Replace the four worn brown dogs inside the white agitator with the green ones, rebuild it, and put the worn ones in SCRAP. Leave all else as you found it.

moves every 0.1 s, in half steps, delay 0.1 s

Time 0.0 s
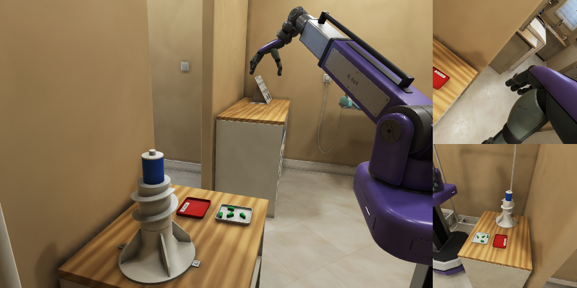C518 R549511536500600500404500529093t515490622i521603619m504605623r487605619l472601598e584473510

hold
R500494500
R500480500e503480501
R501462497e500464500
R501450497e500452500
R500446500e498448501
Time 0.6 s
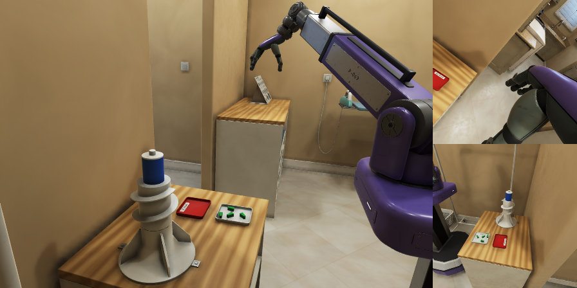C518 R550506536500600500404500529093t515490622i521603619m504605623r487605619l472601598e584469511

R500450500e500450500
R501458497e500458500
R501468497e501468497
R500484500e500484500
hold
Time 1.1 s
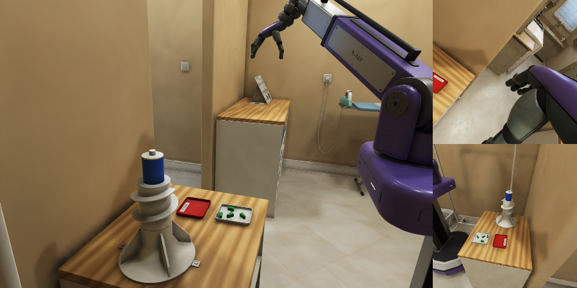C518 R550495536500600500404500529093t515490622i521603619m504605623r487605619l472601598e584457511

hold
hold
hold
B504500500
B513500500
B521500500
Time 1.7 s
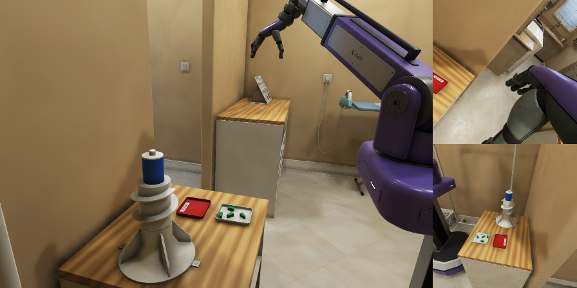C518 R548494536500600500404500529093t515490622i521603619m504605623r487605619l472601598e582457511

B520500500
hold
hold
hold
hold
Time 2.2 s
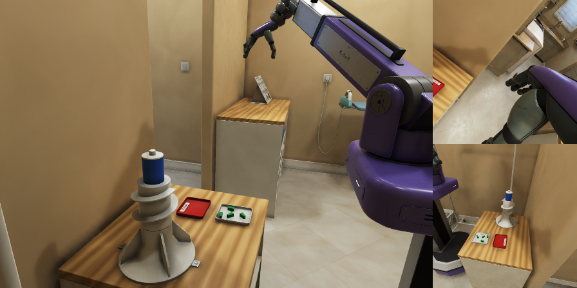C518 R543495538500600500404500529093t515490622i521603619m504605623r487605619l472602598e577457513

hold
hold
hold
R498500496
R484508483500498500500t500504500i500497501m500496500r500496500l500498501
R466516467499498498500t500507500i500494502m500493500r500493500l500495503
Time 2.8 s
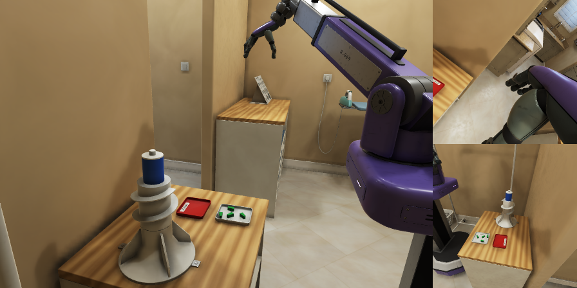C518 R542495538500600500404500529093t515490622i521603619m504605623r487605619l472602598e577457513

R448526447499496498500t500510500i500491503m500490500r500490500l500493504
R436532434499494498500t500502500i499500500m500499500r500495500l500496502
R431534428499494498500t501518501i500492502m500495501r500495500l500496502
R431534428499494498500t500501500i500499500m500499500r500500499l500499500
R433534427500494500500t500502499i500495501m500496499r500497500l500498501
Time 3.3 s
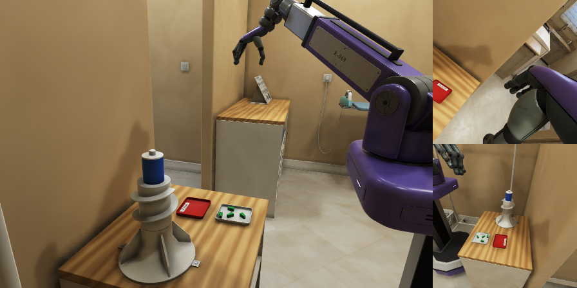C518 R529502524502600499403502525081t515501623i521597621m504598623r488595620l472595602e565463501

R432534425500494500500m500497499
R434534424498496501500t501518499i500489502m500496500
R434534426499496503500t499500500i500499500m500498500
R435534424501496502500t500496500i500502500
R438532425500496500500
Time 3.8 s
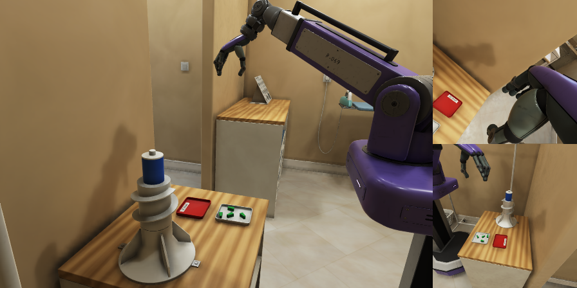C518 R510512504503600499402503521062t515512622i521587623m504592623r488593620l472593603e551472485

R439534422
R442532423499498503500
R440534419
R442534419
R445534420
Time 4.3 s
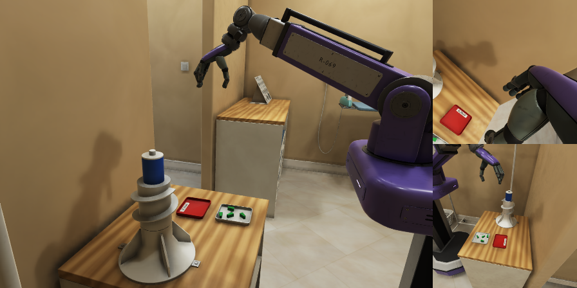C518 R494521484503600500402503518073t515503622i521592622m504592623r488593620l472593603e538480468

R445532420
R446534417498502501500
R448532418498504501500
R449534415498504501500
R452532416500504500500
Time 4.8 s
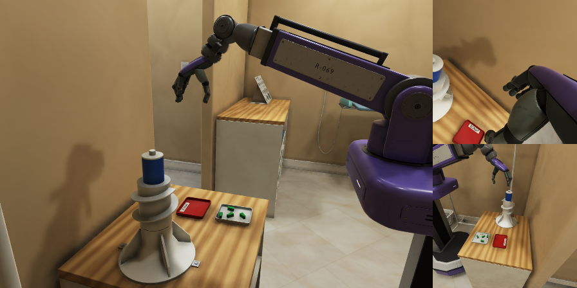C518 R479530462503600499402503520073t515503622i521592622m504592623r488593620l472593603e527487449

R453534414501506502500
R454532416499506503500
R455534413499506503500
R457530414501506502500
R461530417501506502500
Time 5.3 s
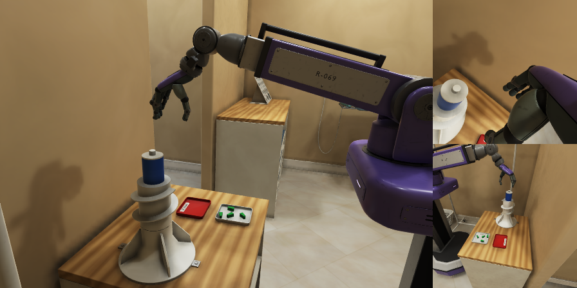C518 R466540439502600499403502525073t515503622i521592622m504592623r488593620l472593603e516495430

R464526424500506504500
R474520442
R484512459499502503500
R492506482
hold
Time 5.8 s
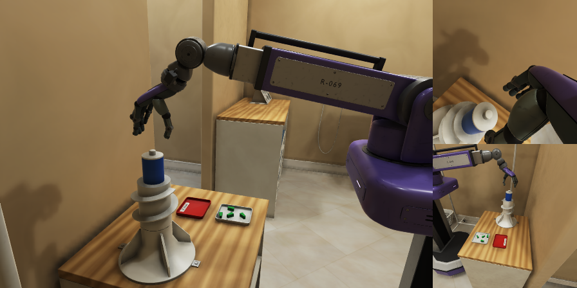C518 R457546421500600500404500529073t515503622i521592622m504592623r488593620l472593603e509500414

R503498501500500500500
hold
hold
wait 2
R503498503
R504498505
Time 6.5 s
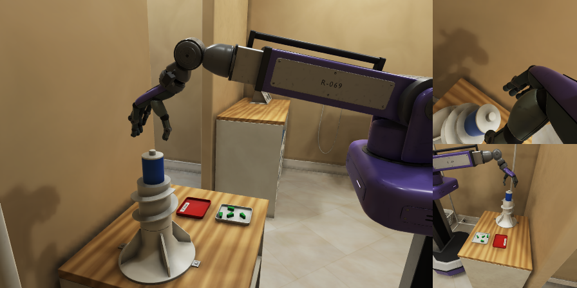C518 R457546420500600500404500529073t515503622i521592622m504592623r488593620l472593603e509501414

hold
hold
hold
R504514505
R505530506
R504540505
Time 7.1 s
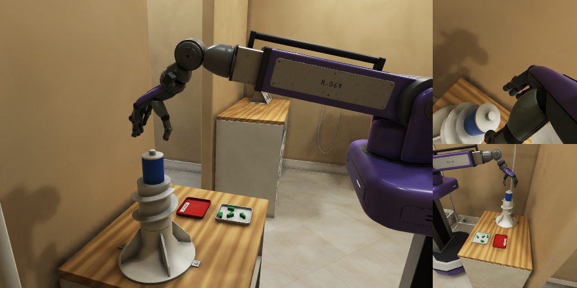C518 R457549421500600500404500529073t515503622i521592622m504592623r488593620l472593603e510503414

R502542504
R501542502
R503542501
R503542501
R503542501
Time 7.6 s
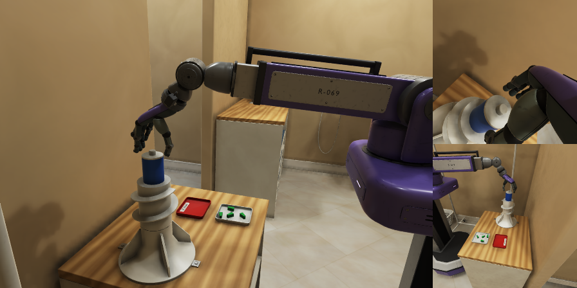C518 R457559421500600500404500529073t515503622i521592622m504592623r488593620l472593603e510511414

R501538502
R501534502
R503520501
hold
hold
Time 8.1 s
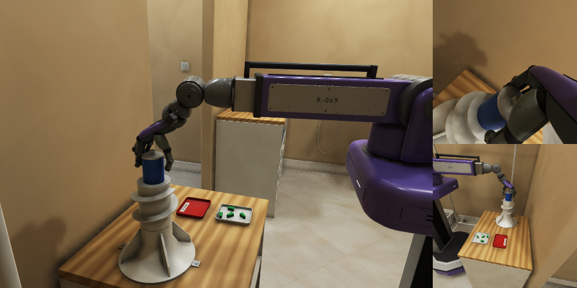C518 R457569421500600500404500529073t515503622i521592622m504592623r488593620l472593603e510519414

Rt500502500i500498500m500498500r500499500l500499501
Rt500505500i500495501m500494500r500496500l501496502
hold
Rt500504500i500494500m500495500r500496500l500496501
Ri500496500m500495500r500496500l500496501
Rt500502500i500502500m500495500r500496500
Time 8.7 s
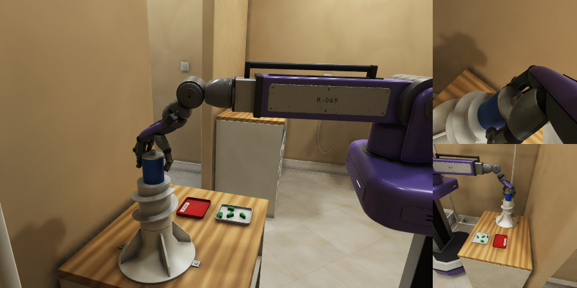C518 R457569421500600500404500529063t515508622i521586623m504586623r488589620l472588604e510519414

Rt500502500m500495500r500496500l500501500
Rt500503500m500501500r500496500l500501500
Rt500504500i500501500m500501500r500496500
Rt500504500r500496500l500497501
Rr500495500l500496501
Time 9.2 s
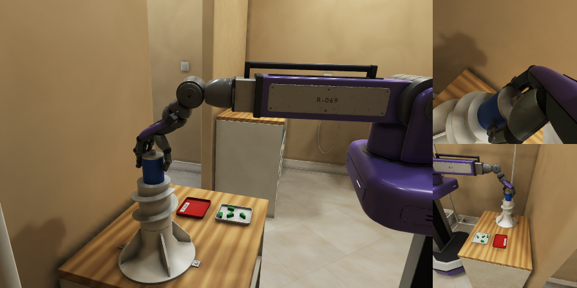C518 R457569421500600500404500529059t515512622i521588623m504584623r488582620l472587605e510519414

Rt500502500r500495500l500496501
Rt500506499i500496500m500498500r500501500
Rt502526494i500485501m500492499
Rt504543483i499474499m500486497
Rt505547479i499473498m500483496
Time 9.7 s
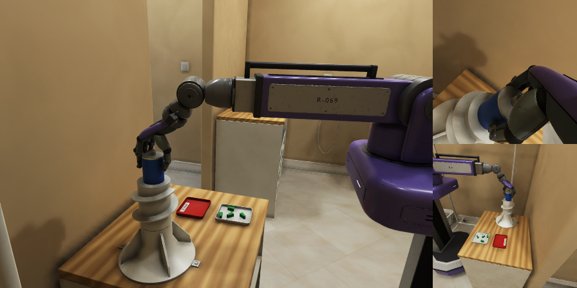C518 R457569421500600500404500529052t516516622i521584623m504583623r488580620l472583606e510519414

R502496504t505548478i499473497m501483496
R502492504m501482496r500499500l500498501
R501488502
R499482503t504548477
R501478502
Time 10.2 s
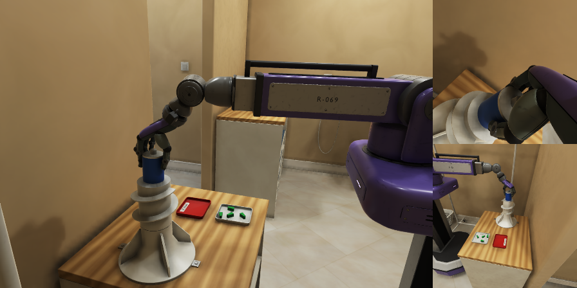C518 R457567421501600500404501529049t516518622i521582623m504582623r488580620l472581607e510518414

R501478502
R501478502
R501486502
hold
R503496501
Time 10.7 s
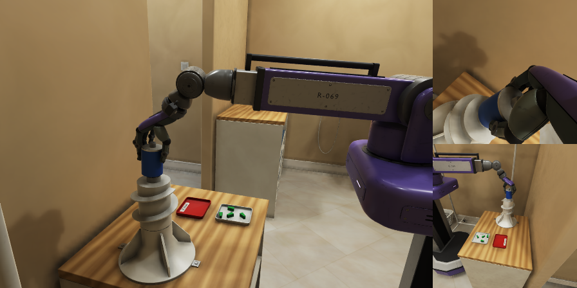C518 R457563421500600500404500529049t515518622i521582623m504583623r488580620l472581607e510514414

hold
hold
hold
R502476504
R500454511
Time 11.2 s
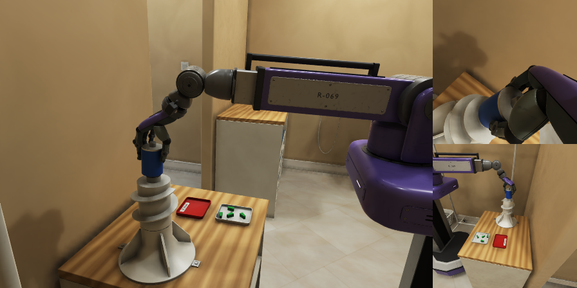C518 R457562421500600500404500529049t515518622i521582623m504583623r488580620l472581607e510514414

R499452531
R497470556
R494498570499500498500
R493524578
R494554584
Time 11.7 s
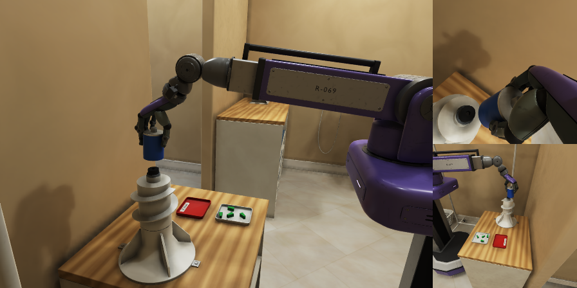C518 R456557435501600499404501529049t515518622i521582623m504583623r488580620l472581607e507509426

R492576591502500499500
R493584593501500497500
R491586594
R493586593
R493586593502502499500
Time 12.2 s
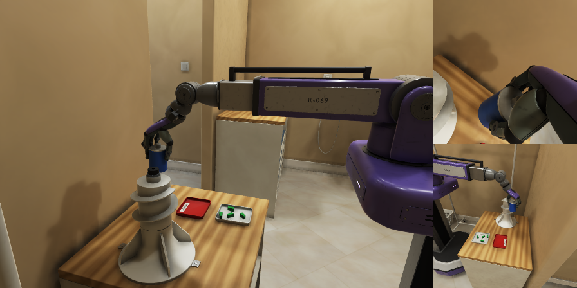C518 R453577457503600499404503529049t515518622i521582623m504583623r488580620l472581607e504523442

R493584593501502497500
R491586594
R493586593
R493586593502500499500
R493586593501500497500
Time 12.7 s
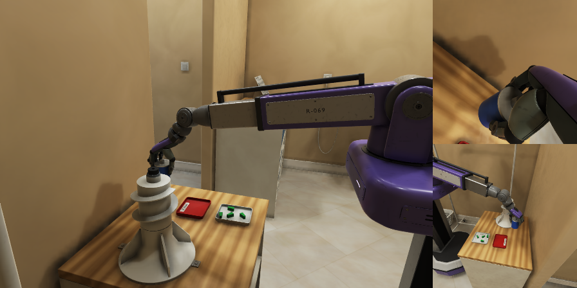C518 R451603484505600499405505530049t515518622i521582623m504583623r488580620l472581607e498547468

R492584591
R493580587
R492572576502500499500
R496564554
R499556531
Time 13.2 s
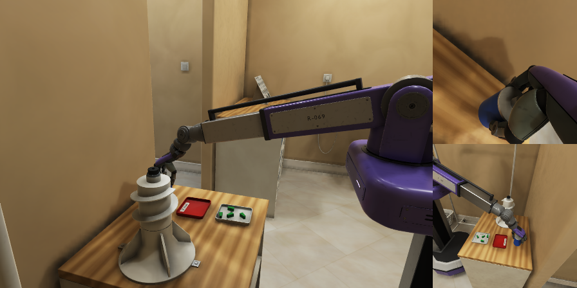C518 R449623504506600499405506529049t515518622i521582623m504583623r488580620l472581607e494562485

R501542513500500500500
R501532502
R502516499
hold
hold
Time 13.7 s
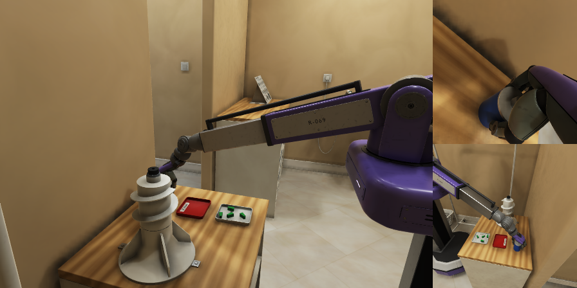C518 R449632507506600499405506529049t515518622i521582623m504583623r488580620l472581607e493572489

hold
hold
hold
R501498497
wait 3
Rt502526492i499487499m500490498
Rt500501500i500501500m500501500
Rt500499500r500501500l500501500
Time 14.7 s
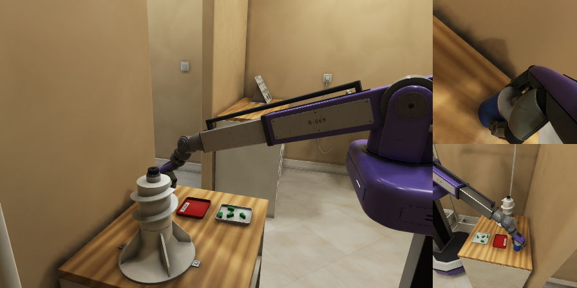C518 R449632506506600499405506529050t515518622i521583623m504583623r488580620l472581607e493572489

hold
Rt500500499i500500501m500501500r500502500l500502500
Ri500501500r500502500
Rt500497499i500505499m500505500r500505500l500505499
Rt500491500i500511498m500508500r500508500l500507498
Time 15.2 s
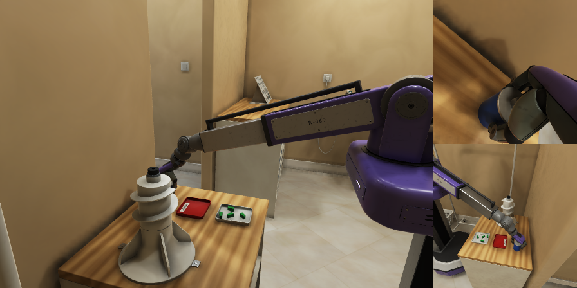C518 R449632506506600499405506529055t515515622i521585623m504585623r488581620l472582606e493572489

Rt500486500i500514497m500510500r500510500l500509497
Rt500488500i500511497m500509500r500510500l500508497
Rt500494500i500505499r500506500
Rm500501500
R500484500t500504500i500496501m500495500r500496500l500496502
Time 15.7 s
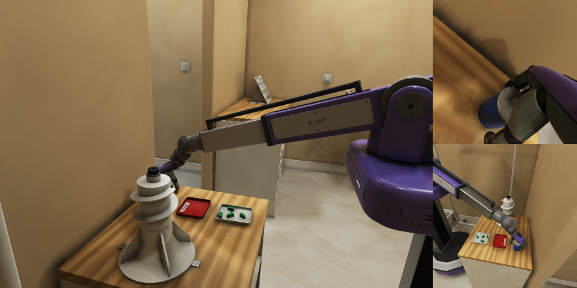C518 R449632506506600499405506529083t515501622i521600620m504598623r488594620l472593603e493572489

R498460501t500508500i500493502m500491500r500492500l500492503
R498428496500502500500t500510500i500490502m500489500r500490500l500490503
R501400488500506500500t500510500i500491502m500489500r500490500l500490503
R506390469500516500500t500507500i500491501m500489500r500490500l500490502
R509394441501528502500t500506500i500490500m500489500r500489500l500492502
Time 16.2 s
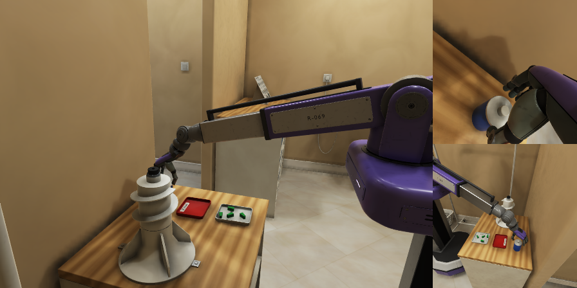C518 R448619505506600499405506531062t515510622i521590622m504586623r488584620l472583606e493560487

R512408418501540502500t500505500i500489500m500495500r500495500l501498500
R511418406501546502500t500505500i500490500m500495500r500496499l501498500
R510420399501548502500t500506500i500494500m500497500
R511422401501548502500t499500500i500496500m500497500l500499500
R513422400501550502500t500501500
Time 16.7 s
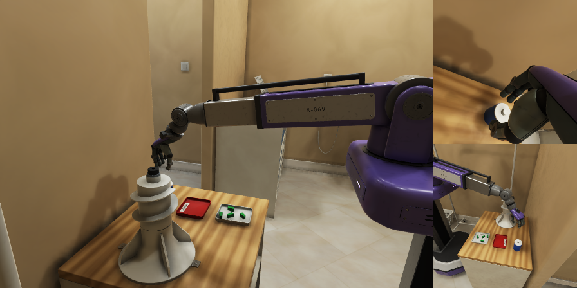C518 R451592482504600498425504566039t515520622i521575623m504574623r488574619l473575607e495536454

R513422400501550502500i500500501
R513422400500548500500t501509498i500497499m500498499
R511422401500548500500t500502500i500499500m501500500
R510424399500548500500
R510424399502550499500i500501500m500501501
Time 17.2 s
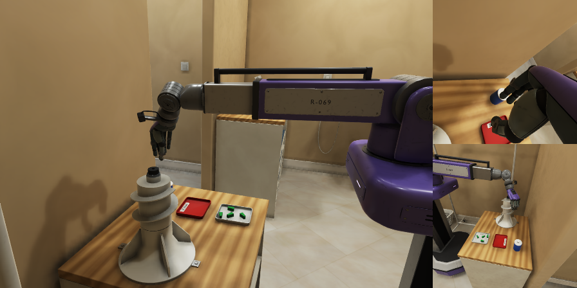C518 R453574458501600498457502590032t515524621i521572623m504572622r488573619l473576607e493522431

R511436401502548499500
R510452399500548500500
R511474406500546500500
R510490415499542498500
R506504434499532498500
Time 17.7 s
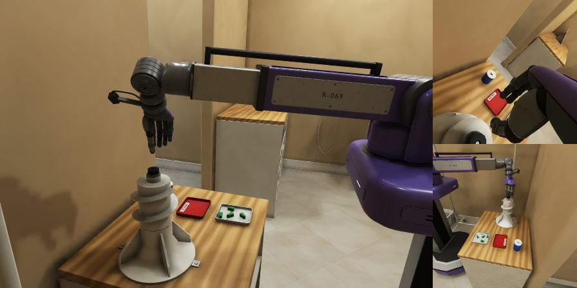C518 R456559432499600500500500600036t515522622i521573623m504573623r488573619l473576607e486511404

R503518457499520498500
R504530479498512496500
R504536494
R502528499
R500514500
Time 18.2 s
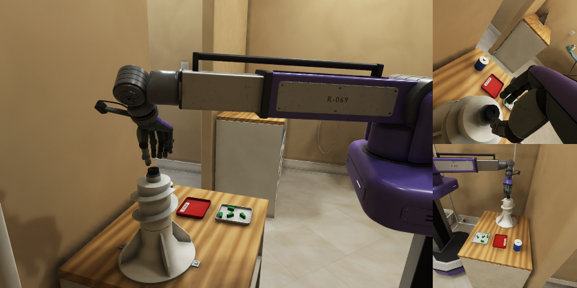C518 R457564421500600500518499598036t515522622i521573623m504573623r488573619l473576607e481515395

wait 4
R503498503
hold
hold
R502500504
hold
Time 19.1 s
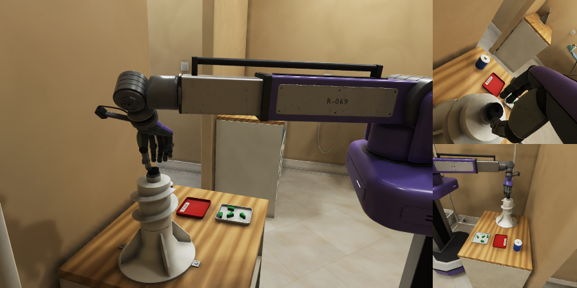C518 R457566421500600500518500598036t515522622i521573623m504573623r488573619l473576607e481516395

R503498503
R503498501
R503510501
R503522503
R503524503
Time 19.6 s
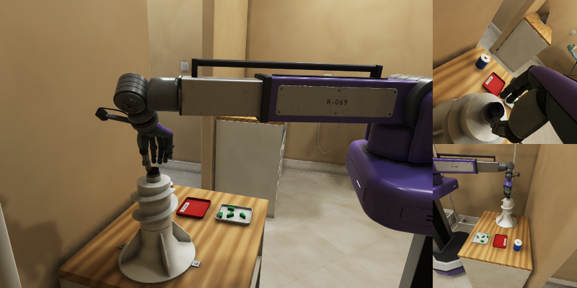C518 R457569422501600500518500598036t515522622i521573623m504573623r488573619l473576607e481519396

R503522503
hold
R503502501
R503498501t500502500i500499500m500497500r500499500l500494500
Rt500505500i500496500m500494499r500496500l500491500
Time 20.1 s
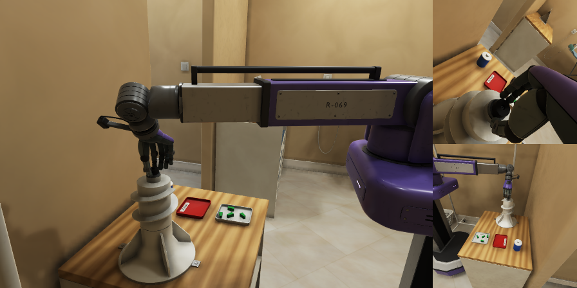C518 R457572422500600500518500598036t515522622i521573623m504573623r488573619l473575607e481521396

Rt500505500i500496500m500494499
Rt500505500i500495500m500494500r500496500l500494500
Rt500504500i500495500m500495500r500496500l500495500
Rt500499500i500497500m500495500
Rt501508498i500496499m500498499r500495500l500499500
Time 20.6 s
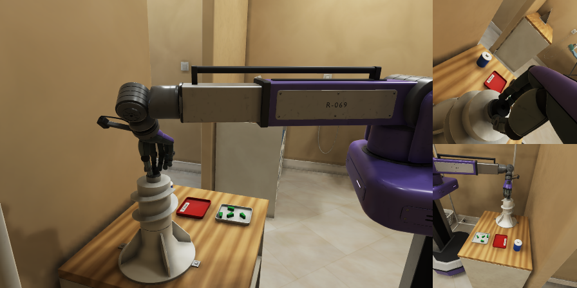C518 R457572422500600500518500598025t515527622i521568623m504566623r488567619l473564607e481521396

Rt502522492i500489498m500495498r500495500
Rt504534484i499482495m501492496
Rt505535483i499480494m501490496
R502498504501496502500t505535483i499478493m501488495r500498500l500499500
R502498504501480502500
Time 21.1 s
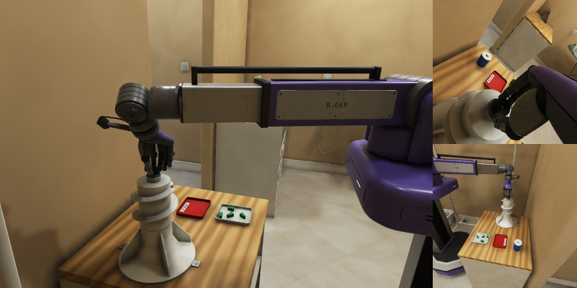C518 R457572421500600500518500598021t515530621i521567623m504566623r488562619l473563607e481521396

R502498504498462501500
R502498504498442501500
R502498504500426500500
R502498504501410502500
R501498502501398502500
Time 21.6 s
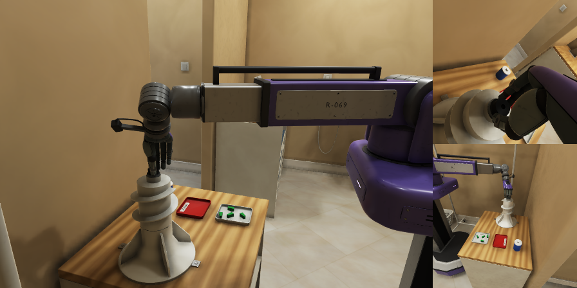C518 R457572422501600500471500596021t515530622i521567623m504565623r488561619l473563607e492521397

R501498502500392500500
R501498502498396501500
R499498503499414503500
R499498503500436504500t503527489i499483496m500491497
R499496503499466503500t501510497i500495499m500497499
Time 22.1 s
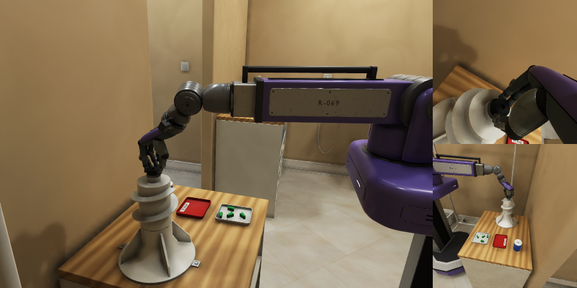C518 R457572422500600500408500539021t515529622i521567623m504565623r488561619l473563607e509521411

Rt500500499i500501500m500501500
Rt500500499r500501500l500501500
R501498502500500500500t500500499i500501500m500501500r500502500l500502500
Rt500501500i500501500m500502500r500502500l500502500
Rt500499500i500503500m500504500r500504500l500504500
Rt500494500i500507500m500507500r500509500l500506500
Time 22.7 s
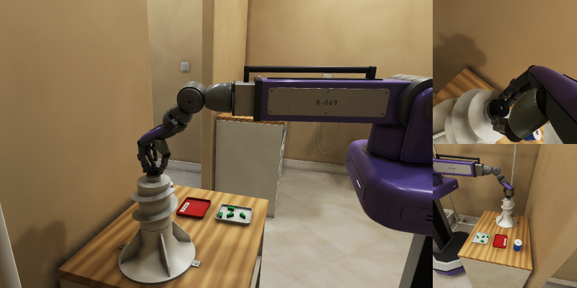C518 R457572422500600500404500529026t515526622i521569623m504567623r488562619l472564607e510521415

Rt500490500i500509500m500509500r500513500l500511500
Ri500509500m500509500r500512500l500510500
Rt500495500i500505500m500505500
Rt500499500i500501500l500505499
R501500502i500499500
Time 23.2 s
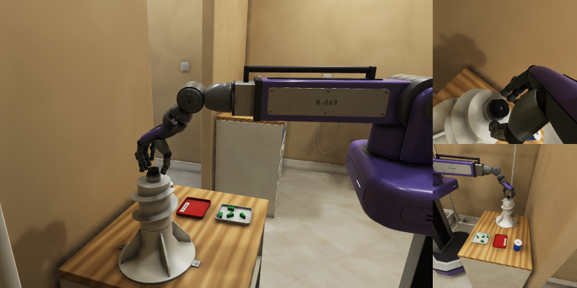C518 R457572422500600500404500530047t515516622i521580623m504578623r488578619l472577607e510521415

R489502505497500493500
R479502512495500485500
R476504524494500481500
R478504534494500481500
R473502532t498504500
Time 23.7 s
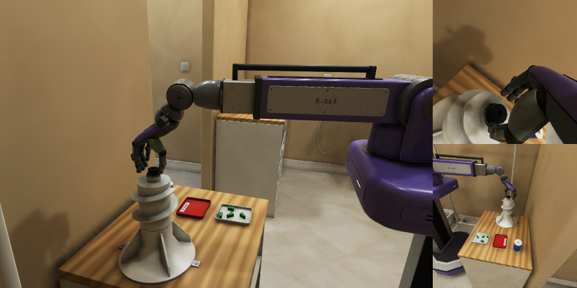C518 R454573424509600497405509530050t516513622i521579623m504578623r488578619l472580607e502520418

R463500521t499508499
R463500497t502509499
R469498479t505509499
R485498465t507507499
R504500461t508502500
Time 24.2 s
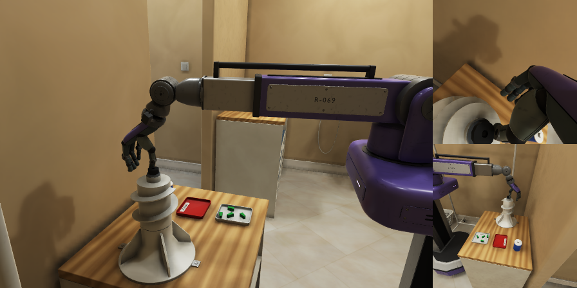C518 R445573426514599496405515529042t510521621i521579623m504578623r488578619l472580607e491519420

R526500469t507497500
R537500484t504494501
R541500504t502491502
R537500523t498488502
R523500536t494488502
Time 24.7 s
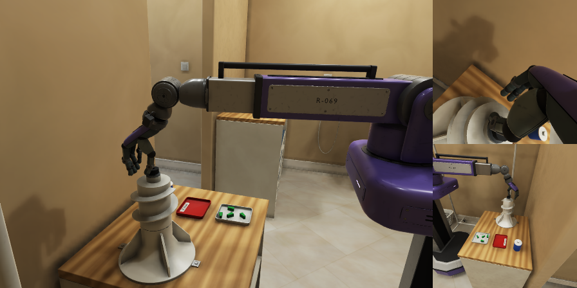C518 R451573421514599496406514529039t525524621i521579623m504578623r488578619l472580607e498519417

R503498542t491490502
R483498536t489498501
R469500523t487505499
R461500500500500500500t487512497
R465500481t496513497
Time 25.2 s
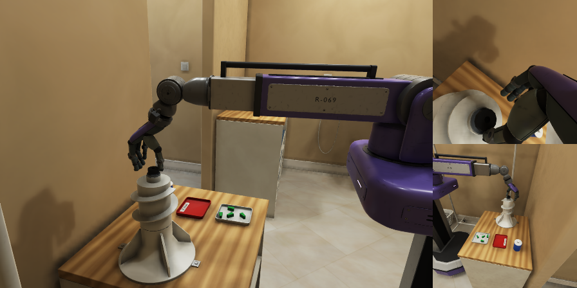C518 R450573428514599496405515529058t513505624i521579623m504578623r488578619l472580607e495519422

R485498465t502510498
R504498461t506507499
R523500468t509502500
R538500481t510495502
R548498499501500508500t509488504
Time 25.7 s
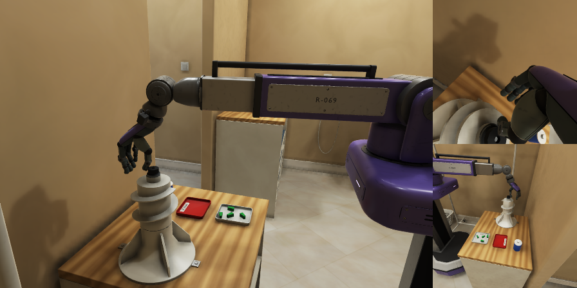C518 R447572422514599496406515529033t509530618i521579623m504578623r488578619l472580607e492519417

R548498514505500515500t504480506
R538500516t498475506
R521502513502500505500t491473505
Rt489483501
Rt494498500
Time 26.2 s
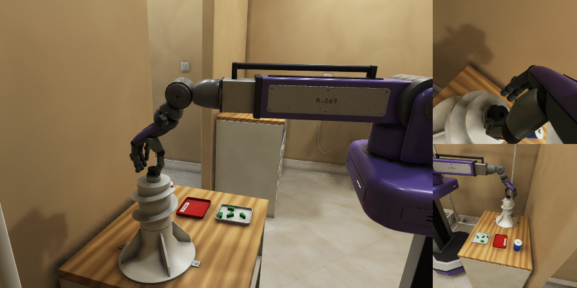C518 R454572423507600498405508530050t520513623i521579623m504578623r488578619l472580607e503520417

Rt497507500
R503498501t499509500
Rt500507499
R499500512498500496500
R490502526497500488500
